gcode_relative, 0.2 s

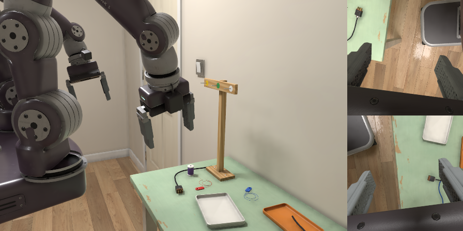R 285 -291 1123, 27 21 -94, 96 -15 24, 94. L 266 105 1138, 10 -31 -94, -95 24 -18, 94. Base. Camera -70 -764 1314, 59 76 -25, 79 -62 -1

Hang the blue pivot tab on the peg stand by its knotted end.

T1 G91 G1 X0.1 Y-0.4 Z-5.2
T2 G91 G1 X-0.5 Y0.2 Z-6.1
